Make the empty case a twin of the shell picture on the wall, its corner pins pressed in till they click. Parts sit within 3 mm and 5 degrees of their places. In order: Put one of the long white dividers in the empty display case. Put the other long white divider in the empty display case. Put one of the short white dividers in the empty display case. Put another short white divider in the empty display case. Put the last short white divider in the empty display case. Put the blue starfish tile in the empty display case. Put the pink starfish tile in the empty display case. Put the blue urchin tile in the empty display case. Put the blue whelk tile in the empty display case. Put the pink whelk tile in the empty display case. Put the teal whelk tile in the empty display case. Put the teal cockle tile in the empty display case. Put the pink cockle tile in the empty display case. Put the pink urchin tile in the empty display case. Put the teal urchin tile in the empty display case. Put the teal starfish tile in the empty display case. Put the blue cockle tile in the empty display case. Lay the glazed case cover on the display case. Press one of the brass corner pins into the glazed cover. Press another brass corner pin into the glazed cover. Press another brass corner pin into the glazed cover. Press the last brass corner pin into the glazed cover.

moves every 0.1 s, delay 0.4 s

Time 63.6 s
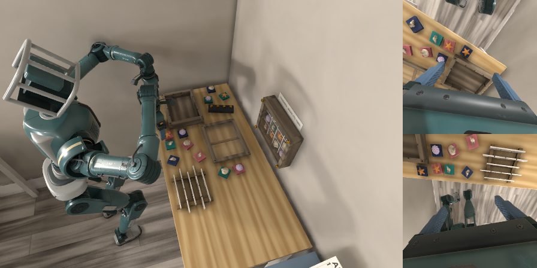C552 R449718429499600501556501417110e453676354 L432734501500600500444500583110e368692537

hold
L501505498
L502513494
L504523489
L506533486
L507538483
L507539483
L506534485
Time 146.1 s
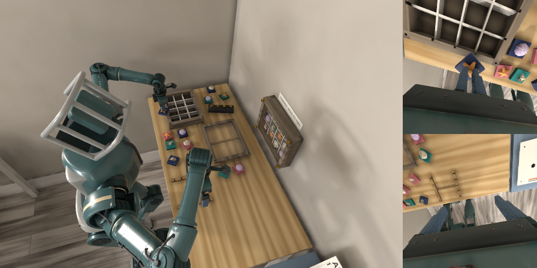C552 R498718356499600501528501404110e479676284 L443770514498600503523504403011e370707514

L511502528502536503500
L508507521501527502500
L505511513501517501500
L502509505501508501500
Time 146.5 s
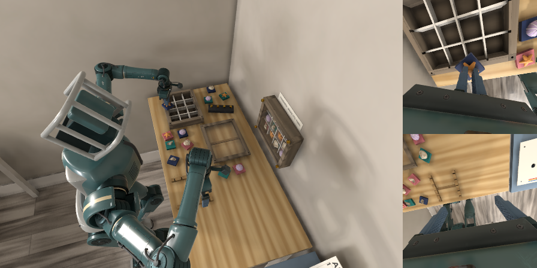C552 R498718356499600501528501404110e479676284 L448770526498600506468505405011e375708516

hold
L500500500
hold
hold
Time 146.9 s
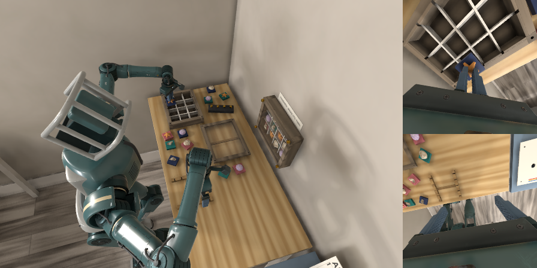C552 R498718356499600501528501404110e479676284 L451773534497600508438505421011e379709516

hold
L500500500
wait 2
L500503501
L499506502501500500500
L499508502
L500509501
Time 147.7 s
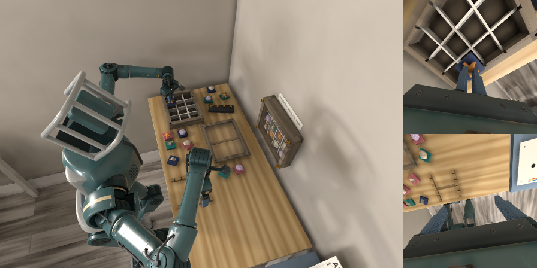C552 R498718356499600501528501404110e479676284 L451773534497600509438505422011e379709516

L499509500
L498509499
L498507499
L500505500
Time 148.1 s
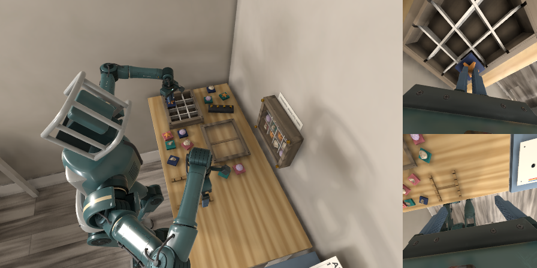C552 R498718356499600501528501404110e479676284 L450777534497600509438506422011e379710516

L500504499
L501504498
L501504499498500499500
L500505501496500498500
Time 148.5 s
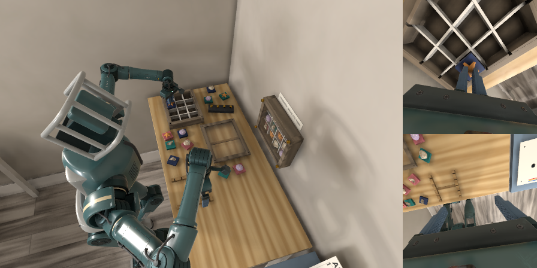C552 R498718356499600501528501404110e479676284 L450779534497600509438506422011e379710516

L500507502493500498500
L500509502493500498500
L500511502
L500511501
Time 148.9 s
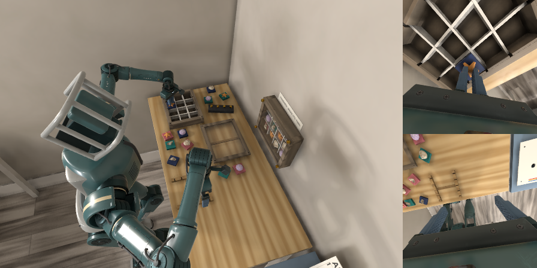C552 R498718356499600501528501404110e479676284 L450782534499600506438504422011e379710516

L500507500
L500503500
L500501500
L500500500499500500500
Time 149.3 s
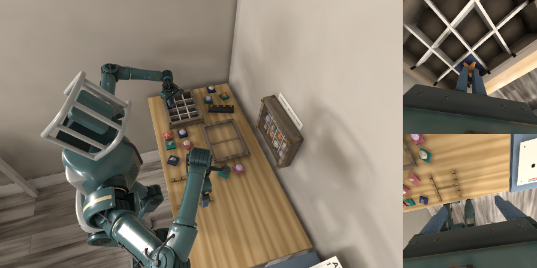C552 R498718356499600501528501404110e479676284 L450785535500600501438501422011e380711516

hold
L500500500
L500500500500500500510
L500500500500500500506
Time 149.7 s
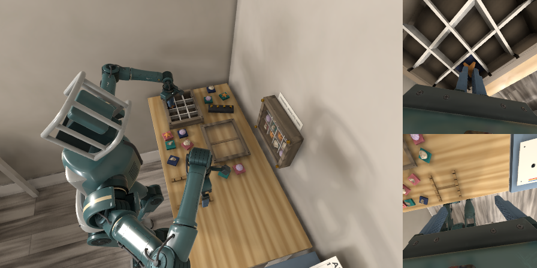C552 R498718356499600501528501404110e479676284 L450786535500600500438500422011e380711516

hold
hold
hold
hold
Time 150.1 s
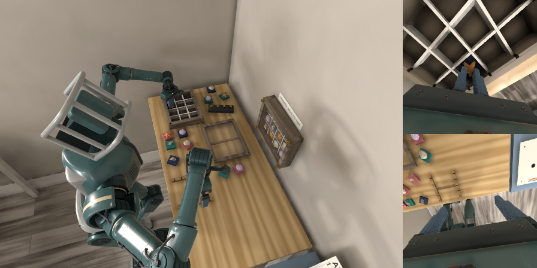C552 R498718356499600501528501404110e479676284 L450786535500600500438500422017e380711516

L500487499
L500475495500500500506
L500472476500501500500
L498479456500502500500
L498488443500502500500
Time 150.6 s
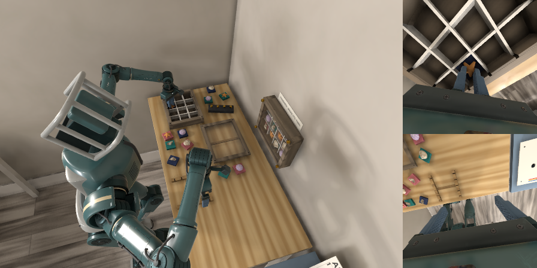C552 R498718356499600501528501404110e479676284 L450783535501600500438500422017e380711516

L497494439500502501500
L498497438500503501500
L498498437499503500500
L497498437499503500500
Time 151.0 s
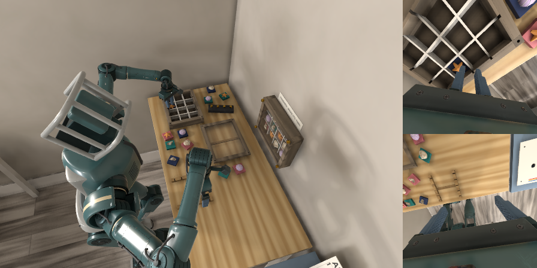C552 R498718356499600501528501404110e479676284 L450776519501600500436501423023e375709516

L497498441
L498502453499502500500
L499506468
L499505484
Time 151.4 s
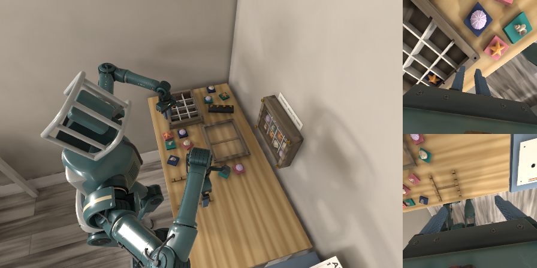C552 R498718356499600501528501404110e479676284 L449774491500600501433501426023e378710516

hold
L500500499
hold
hold
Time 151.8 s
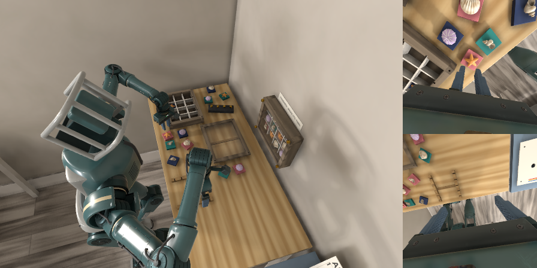C552 R498718356499600501528501404110e479676284 L449776479500600501432501427023e384712517

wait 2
L500510500
L500520500500501500500
L500526500e506501501
L500526501e506502500
L500520501
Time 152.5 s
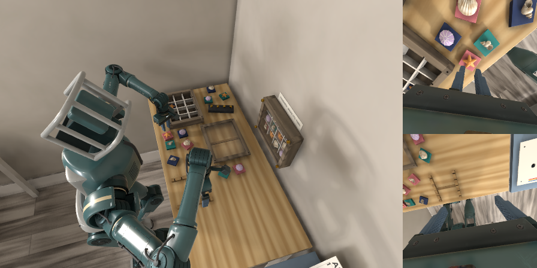C552 R498718356499600501528501404110e479676284 L449777479500600500432500427023e385712517

L499514500
L500506500
hold
hold
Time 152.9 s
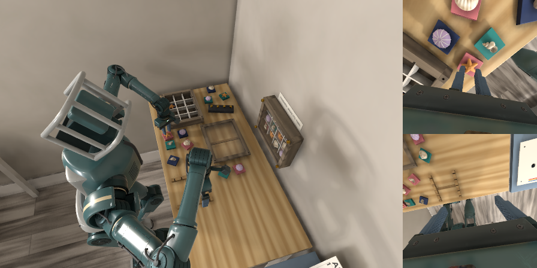C552 R498718356499600501528501404110e479676284 L449786479500600500431500427023e387714517

L500500500500500500477
hold
hold
L500501500
hold
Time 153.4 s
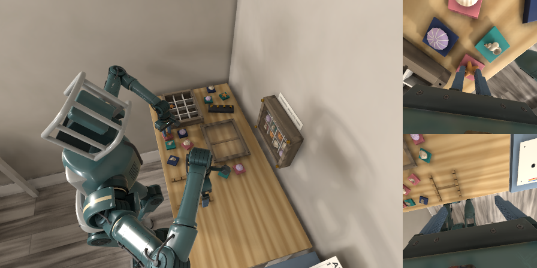C552 R498718356499600501528501404110e479676284 L449789479500600500431500427023e387714517

hold
hold
hold
L500489500
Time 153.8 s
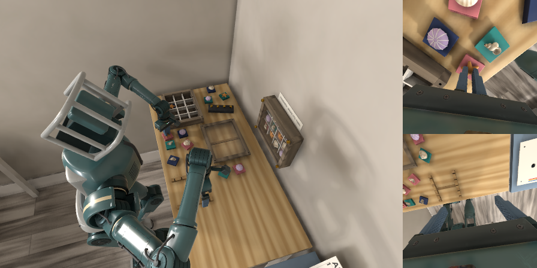C552 R498718356499600501528501404110e479676284 L449788479500600500431501427011e387714517

L500476500
L502461504500504501500
L504455508501510501500
L509465519501521502500
L513483528501531503500
L516495533500537503500
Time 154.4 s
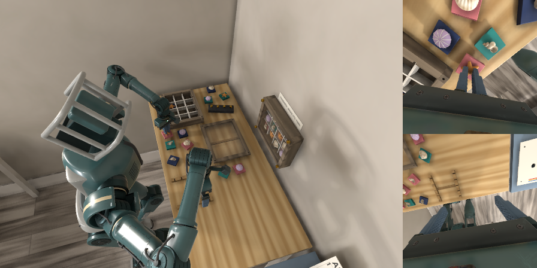C552 R498718356499600501528501404110e479676284 L449777480500600500429500430011e385712517

L516499533500538503500
L516500533501538503500
L516500533501538503500
L516500533500538504500
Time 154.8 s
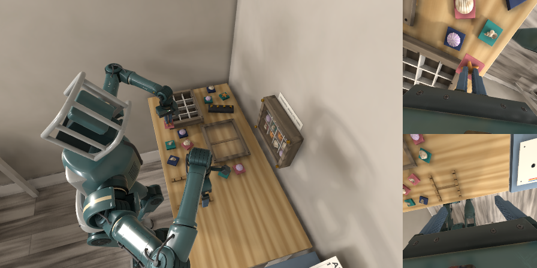C552 R498718356499600501528501404110e479676284 L454770490497600501408498461011e386711517

L515500534499538504500
L515500533499538504500
L515500533499538504500e516497500
L516500533498537504500e518498499
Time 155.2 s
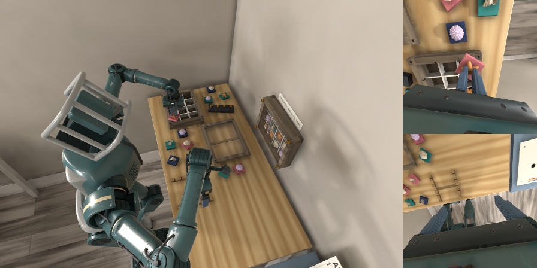C552 R498718356499600501528501404110e479676284 L460770504493600503401493514011e390712517

L515501531498535504500
L511507523498527503500
L506511514499517502500
L502509506500508501500
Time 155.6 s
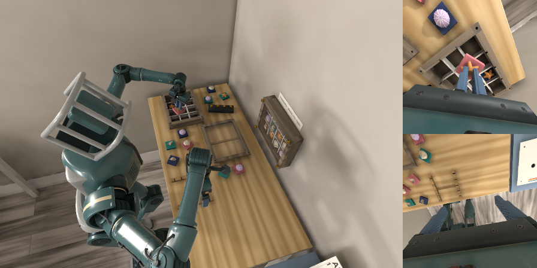C552 R498718356499600501528501404110e479676284 L466770517489599505423489562011e397711517

L501504502
hold
hold
hold
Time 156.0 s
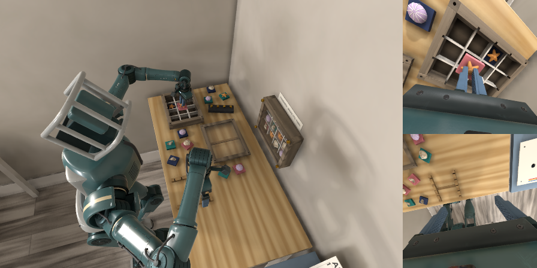C552 R498718356499600501528501404110e479676284 L469773524487599506443488581011e401713517

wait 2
L500502500
L500506500
L500512500
L500515500
L500512500
L500507500
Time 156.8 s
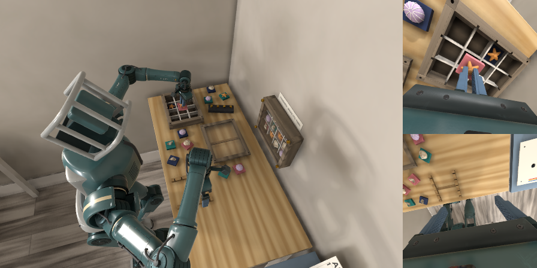C552 R498718356499600501528501404110e479676284 L469774524487599506443488581011e402713517

L501504499
L502504499
L501504499499500497500
L499505500497500494500
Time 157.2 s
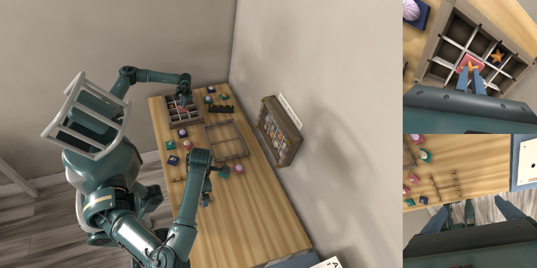C552 R498718356499600501528501404110e479676284 L469779524487599506443488581011e402714517

L498507501495500492500
L497510502495500492500
L498512501497500494500
L499511500
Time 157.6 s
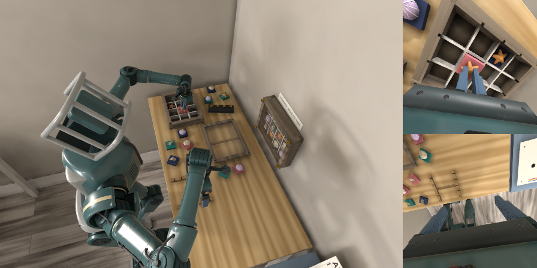C552 R498718356499600501528501404110e479676284 L470781524490599505443490581011e400715517

L500508500
L500504500
L500502500
hold
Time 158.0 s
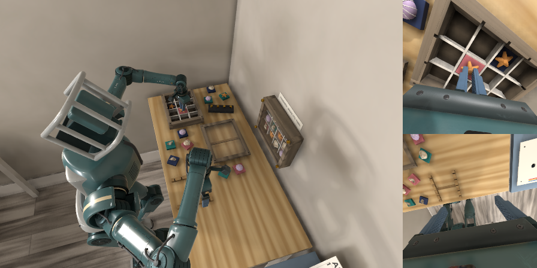C552 R498718356499600501528501404110e479676284 L469785524499600500442500582011e396715517

hold
hold
L500500500500500500510
L500500500500500500506
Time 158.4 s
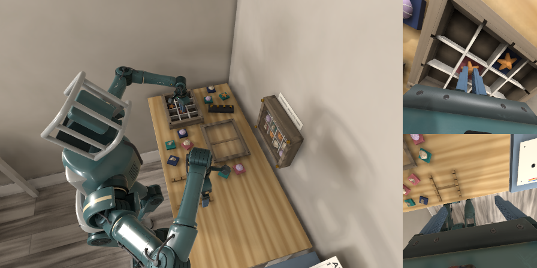C552 R498718356499600501528501404110e479676284 L469787525500600500442500582011e396715517

hold
hold
hold
hold
L500487500
